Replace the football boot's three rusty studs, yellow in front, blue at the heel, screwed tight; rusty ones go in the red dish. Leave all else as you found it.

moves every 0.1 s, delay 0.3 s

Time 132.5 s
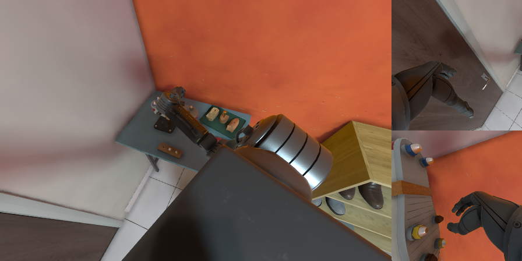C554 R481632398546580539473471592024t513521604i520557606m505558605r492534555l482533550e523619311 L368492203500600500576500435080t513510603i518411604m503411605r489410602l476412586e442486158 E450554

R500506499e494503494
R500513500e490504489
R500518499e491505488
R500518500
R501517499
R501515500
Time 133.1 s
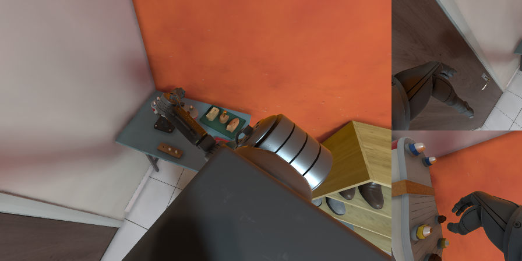C554 R481635398546580539473471592024t513521604i520557606m505558605r492534555l482533550e521620308 L368492203500600500576500435080t513510603i518411604m503411605r489410602l476412586e442486158 E450554

R501511499
hold
hold
hold
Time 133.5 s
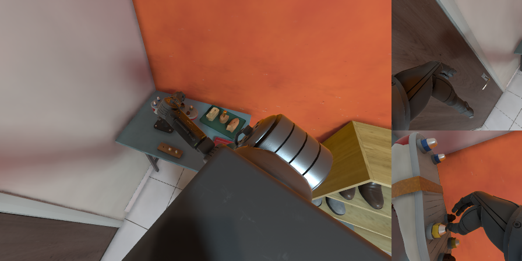C554 R481640398546580539473471592024t513521604i520557606m505558605r492534555l482533550e521620307 L368492203500600500576500435080t513510603i518411604m503411605r489410602l476412586e442486158 E450554

Rt501502500i500496500m500497500
Rt501504500i500494500m500494500
Ri500494500
Rt501504500i500494500m500494500
Rt500499500i500499499m500494499
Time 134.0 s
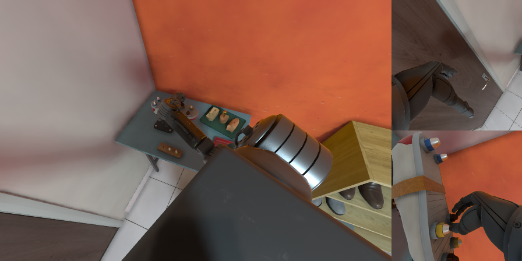C554 R481641398546580539473471592023t512522604i520557606m505557605r492534555l482533550e521620307 L368492203500600500576500435080t513510603i518411604m503411605r489410602l476412586e442486158 E450554

Rt501500500i500497499m500499499
R502500500t502519493i498489496m499491495r500500499l500500499
Rt505536482i496480492m499484491r500500497l500500498
Rt508545470i495474487m498478487l501500498
Rt508541473i496473486m498481489l501500498
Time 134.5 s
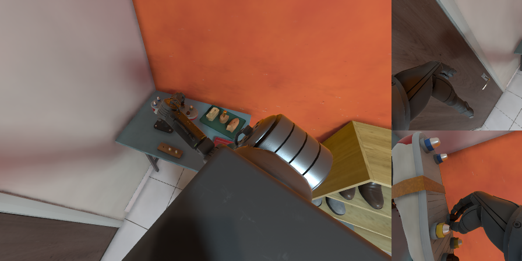C554 R481641398546580539473471592015t512524604i520552605m506551606r492534555l482533550e521620307 L368492203500600500576500435080t513510603i518411604m503411605r489410602l476412586e442486158 E450554

R500501500500499501500t507540472i498472485r500500498l501501498
R500501500500492501500r500500498
R500501500500484501500t506539473i495471484m499488492r500500498l500500498
R500501500500477500500m499489493r500500498l500500498
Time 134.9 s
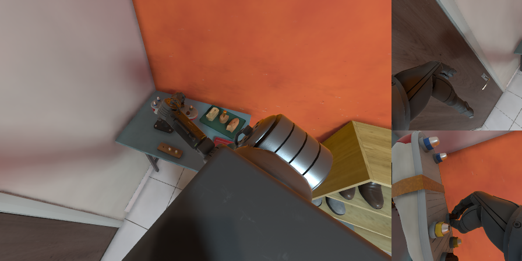C554 R481641398546580539474471592006t513530603i519551606m506546603r492534552l483533548e521620307 L368492203500600500576500435080t513510603i518411604m503411605r489410602l476412586e442486158 E450554

R501501500500474500500
R501501500500473500500i495470483m499490494r500500498l500500498
R500501500500473500500
R500501500500474500500
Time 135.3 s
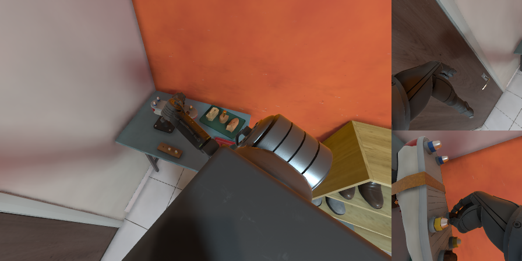C554 R481641398540580544462471588003t514531602i520552606m505542602r492534550l482533545e526621307 L368492203500600500576500435080t513510603i518411604m503411605r489410602l476412586e441486159 E450554

R500501500500474500500t504538473m499491494r500501499l500501499
R500501500500473500500
R500501500500473500500
R500501500500473500500m500492496r499501499l500501500
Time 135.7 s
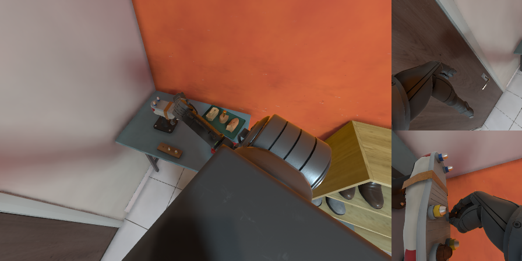C554 R481641398526580554439471573003t515531602i520552606m505542602r492534548l482533544e539620308 L368492203500600500576500435080t513510603i518411604m503411605r489410602l476412586e441486159 E450554

R501500500500475501500m500496498
R501500500500482500500
Rt509540473i493470483m500495499r500501499
Rt510540472i493468481m501494498
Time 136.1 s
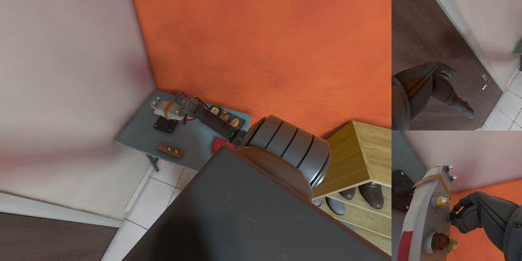C554 R481641398509580559420471552001t510531602i520550605m504538600r492535548l482534543e554613314 L368492203500600500576500435080t513510603i518411604m503411605r489410602l476412586e441486158 E450554

hold
Rt511538473i492469483m501489491
hold
hold
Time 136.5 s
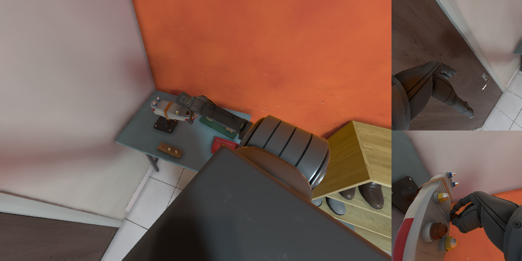C554 R481641398500580560413470540000t508533602i521550605m503537601r491536547l482535543e561607319 L368492203500600500576500435080t513510603i518411604m503411605r489410602l476412586e441486158 E450554

R499500500500499500500t505523490i495483493m501494496
R499501500500498500500t499500500i500500499m499499500
Rt499500500i500501500m499501501
Rt499499499i501501499m499503501
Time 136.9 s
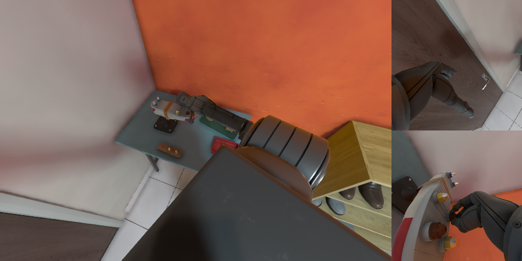C554 R481641399500580560413470539000t510532602i522550606m504537601r491536547l482535543e561607319 L368492203500600500576500435080t513510603i518411604m503411605r489410602l476412586e441486158 E450554

Rt500499499i500501500m499504501
Rt500499499i500502499m499506501r500500501
Rt502492501i500508500m499518504l500499503
R499499499500501500500t504491502i499507500m501522504r500498505
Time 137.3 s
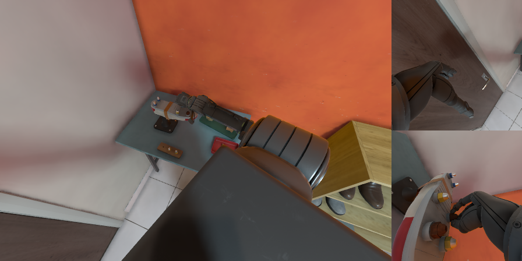C554 R481641399499580560412470538002t509529603i521552606m503536600r491536547l482535543e561606319 L368492203500600500576500435080t513510603i518411604m503411605r489410602l476412586e441486158 E450554

R499498499500507500500i499504500m504522503r500499503l501498505
R499497499500514500500t502497501i499499500m503508502r500498505
R499498499500520500500t502499501m502499501r500499504l500500502
R499498499500523500500r500499504l500500502
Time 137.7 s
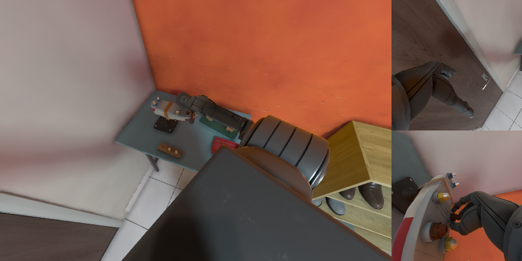C554 R481641398499580560412470538019t510523603i521558606m502552604r492536548l482534545e561606319 L368492203500600500576500435080t513510603i518411604m503411605r489410602l476412586e442486158 E450554

R499498499500525500500r500500502
R499498499500525500500r500500502e459521482
R499498499500525500500
R499499500501525499500
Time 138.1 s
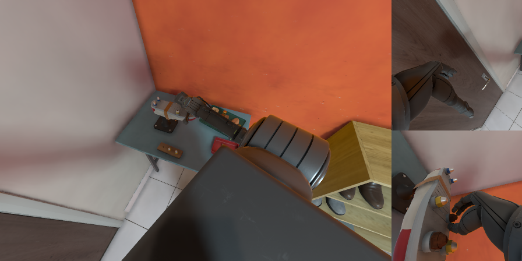C554 R481641398509580559421471553025t512521605i520558606m505559606r492533554l482533548e553613314 L368492203500600500576500435080t513510603i518411604m503411605r489410602l476412586e442486158 E450554

R500499500501525499500
R499500500501524499500
R499500500500524500500
R499500500500524500500
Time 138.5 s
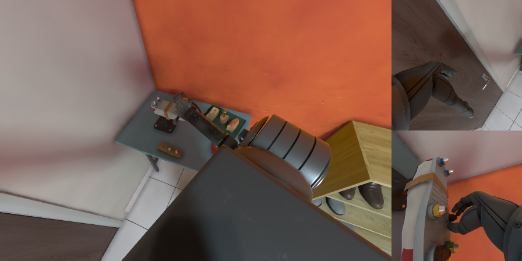C554 R481640398525581554438471573024t513521605i520557606m505558606r492533556l482533550e540620308 L368492203500600500576500435080t513510603i518411604m503411605r489410602l476412586e442486158 E450554

R499501500500524500500
R499501500500523500500
R499501500500517500500
hold
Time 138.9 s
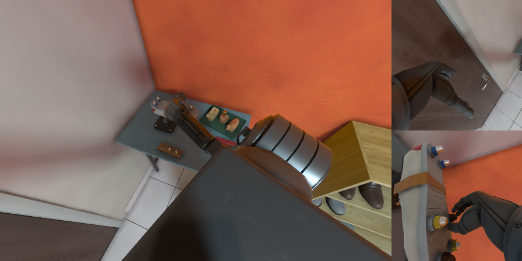C554 R481641398539580545460471587024t513521605i520557606m505558606r492533556l482533550e527621306 L368492203500600500576500435080t513510603i518411604m503411605r489410602l476412586e442486158 E450554

hold
Rt502499500
R502500500
Rt502502500i500496500m500496500
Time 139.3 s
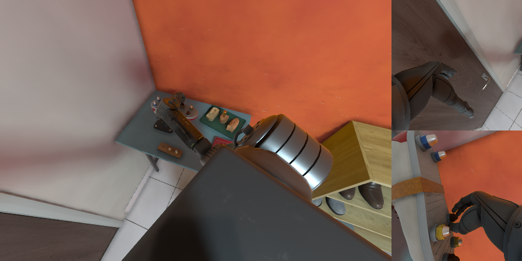C554 R481641398547581536479471593023t511522605i520557606m505558606r492533556l482533550e518620306 L368492203500600500576500435080t513510603i518411604m503411605r489410602l476412586e442486158 E450554

Rt501504500i500494500m500494500
Ri500494500
Rt500504500i500494500m500494500
Rt501499500i500494500m500494500
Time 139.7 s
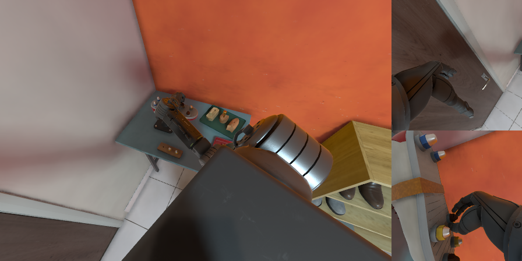C554 R481641398548580535480471593022t512522604i520557606m505557606r492533556l482533550e517620306 L368492203500600500576500435080t513510603i518411604m503411605r489410602l476412586e442486158 E450554

Ri500499500m500494500
Rt501503499i499497499m500498499
Rt502523493i497489496m499492495r500500498l500500499
Rt505539480i496480490m499484489l501500498
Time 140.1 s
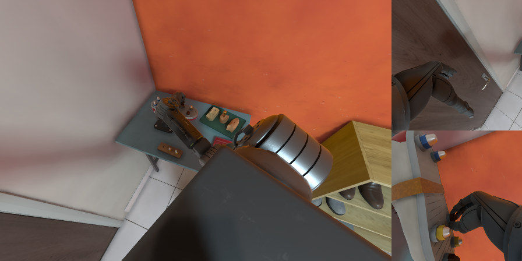C554 R481641398548580536480471593014t512524605i521551606m505550606r492533556l482533550e517620306 L368492203500600500576500435080t513510603i518411604m503411605r489410602l476412586e442486158 E450554

Rt506539478i496478489m499482489r500500497
R501500500500499500500i496477488l501501498
R501500500500492500500t508536478i495475487m500488493r500500498l501500498
R501500500500484500500t508539473i494473485m500487492r500500498
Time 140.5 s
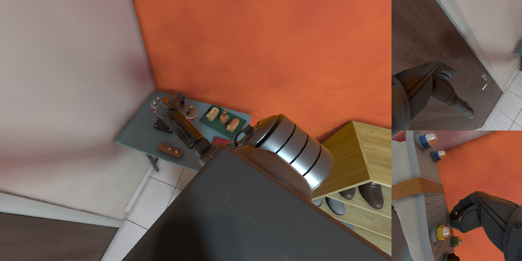C554 R481641398548580535480471593005t511530603i520550606m504544603r492533554l482533548e517620307 L368492203500600500576500435080t513510603i518411604m503411605r489410602l476412586e442486158 E450554

R501501499500477500500t509540471i494472484r500500498l500500498
R501501499500475500500r500500498l500500498
R501501499500474500500r500500498
R501501500500474500500r500500498l500500498
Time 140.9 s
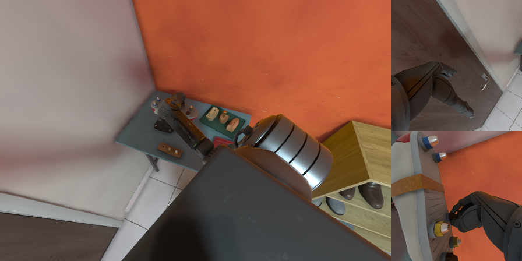C554 R481641398544580540471471591003t511530603i521550606m505542602r492533552l483533546e520621306 L368492203500600500576500435080t513510603i518411604m503411605r489410602l476412586e442486159 E450554

R501501500500473500500
R501501500500473500500
R501501500500473500500r500501499l500501499e548484516
R501501500500474501500
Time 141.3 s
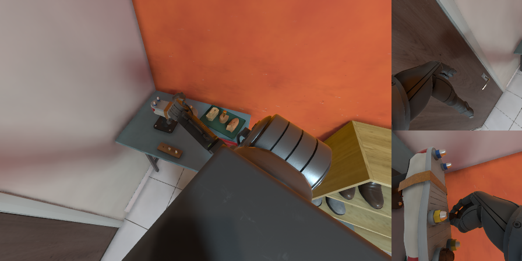C554 R481641398531580551446471579003t511531603i521550606m504542602r492533549l482533544e532621306 L368492203500600500576500435080t513510603i518411604m503411605r489410602l476412586e441486159 E450554

R501501500500474501500i493471483m499488493
R501501500499476500500m499489494r500501499l500501500
R501501500499482500500
hold
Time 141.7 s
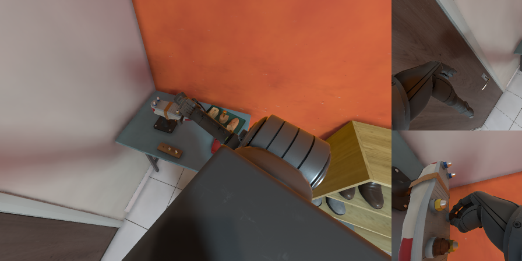C554 R481641399515580558426470560002t511531603i521550606m504541602r492534548l482534543e547617310 L368492203500600500576500435080t513510603i518411604m503411605r489410602l476412586e441486158 E450554

hold
Rm499490495r499501499
hold
hold
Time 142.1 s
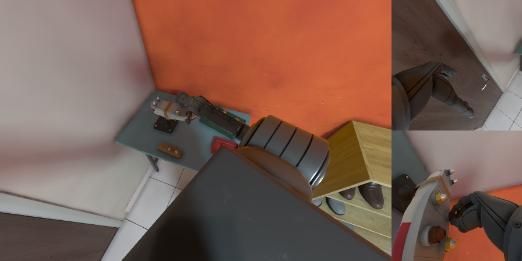C554 R481641399504580559416471545002t511531603i522550606m505541602r492535548l482535543e557610316 L368492203500600500576500435080t513510603i518411604m503411605r489410602l476412586e441486158 E450554

R499501500t510539471i493470482m500491495r500501500
Rm500494497
hold
hold
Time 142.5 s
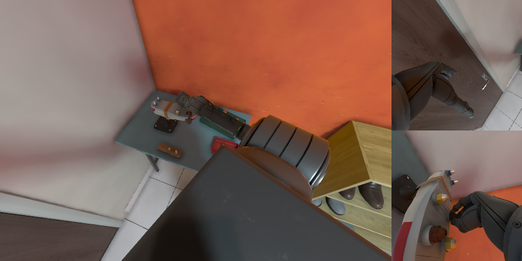C554 R481641399504580559416471545000t510532603i521550606m504538601r491536547l482535543e558609317 L368492203500600500576500435080t513510603i518411604m503411605r489410602l476412586e441486158 E450554

R499501500500499500500t505523489i496483493m500498499
R499501499500498500500t499500500i500499500m499500500
R499501499500497500500t499499500i500501500m499501500
R499501500500496500500t499499500i500501500m500503501
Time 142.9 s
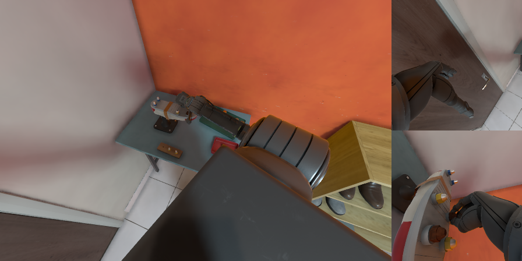C554 R481641399503580559416471545000t511532603i521551606m505538601r492536547l482535543e558609317 L368492203500600500576500435080t513510603i518411604m503411605r489410602l476412586e441486158 E450554

Rt500499499i499501499
R499500500500497500500t500499499i500502499m500505501
R499500499500497500500t501492500i500508499m500517503r500498502l500499502
R499500499499497500500t501491501i499507499m500522504r500499502l501498503
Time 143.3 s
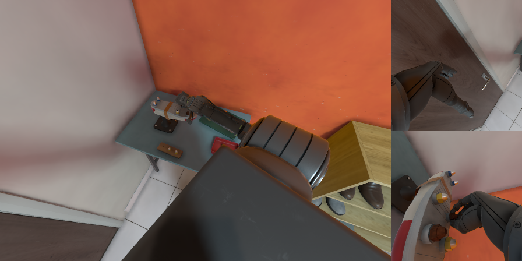C554 R481641399502580559414471542004t510529603i521553606m504538600r492536547l482535543e559608317 L368492203500600500576500435080t513510603i518411604m503411605r489410602l476412586e441486158 E450554

R499498499493499501500t502494502i499504500m501524505r500498506l500498504
R499496501487502501500i499499500m501512502r500500504
R500495501481504501500m501501501r500500503
R501496502478505501500m500495500r500500502l501500501
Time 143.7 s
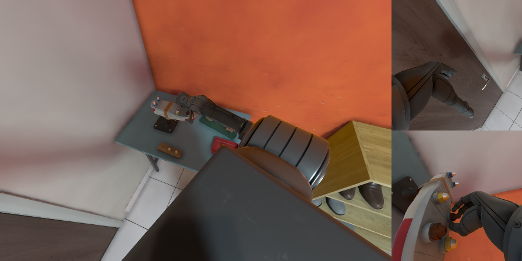C554 R481641398500581559413471540022t511522603i521559605m504555603r492535549l482534545e560607319 L368492203500600500576500435080t513510603i518411604m503411605r489410602l476412586e441486158 E450554

R501496502477506502500l501500501
R500497502477506502500r500500502l501500501
R500498502477506502500l500500501
R500498502477505502500l500500502
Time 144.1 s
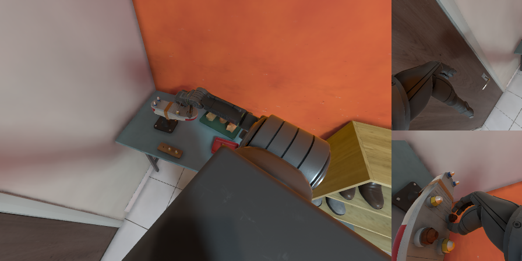C554 R481641399501591541415479548025t512521605i520557605m505559605r492534553l482533547e560602325 L368492203500600500576500435080t513510603i518411604m503411605r489410602l476412586e442486158 E450554

R500499502477505502500r500499501
R501500503479505502500
R506499509485504501500
R512499514t500503500i500498500m500498500
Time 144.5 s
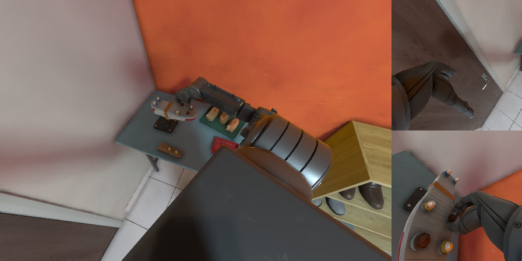C554 R481640399501599516419491558024t512521605i520557605m505557605r492534555l482533549e557598330 L368492203500600500576500435080t513510603i518411604m503411605r489410602l476412586e442486158 E450554

R515498512t501507499
R513499504t502521493i499491498m500491497r500501498l500500498
R503499491t500504499i500498500m500499500r500501500l501500500
R491499481t499495501i500501501l500500501
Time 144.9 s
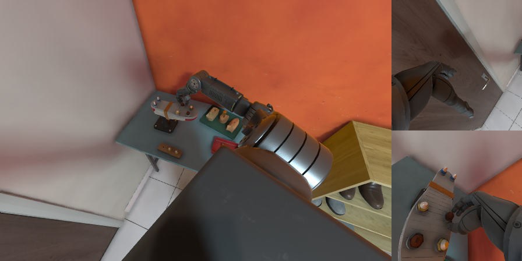C554 R483641402500600500421500562020t513523604i520556605m505556605r492533555l482533550e553595334 L368492203500600500576500435080t513510603i518411604m503411605r489410602l476412586e442486158 E450554

R483499474r500500501l500500501
R479500473
R481499485
R485500501m501498500
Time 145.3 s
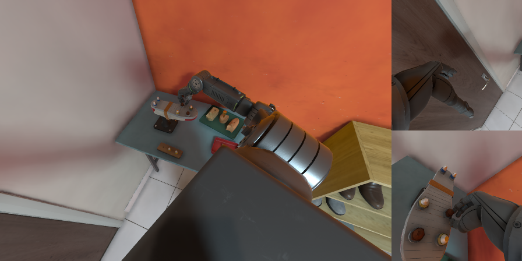C554 R483640399500600500422500562015t513528603i520557606m505554605r492534555l482533550e555595333 L368492203500600500576500435080t513510603i518411604m503411605r489410602l476412586e442486158 E450554

R499499520
R514499530
R524499523
R526499510t496503500
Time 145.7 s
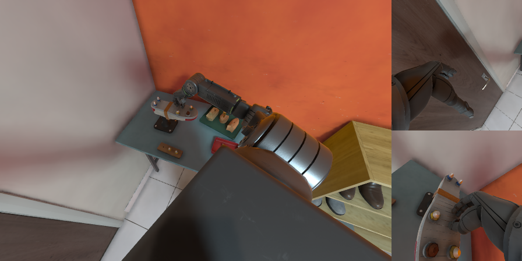C554 R477641396500600500422500562020t512523604i520556606m505555605r492534555l482533550e553597333 L368492203500600500576500435080t513510603i518411604m503411605r489410602l476412586e442486158 E450554

R513500493t496506499
R498499481t499502500
R486499474
R481499473i500499499
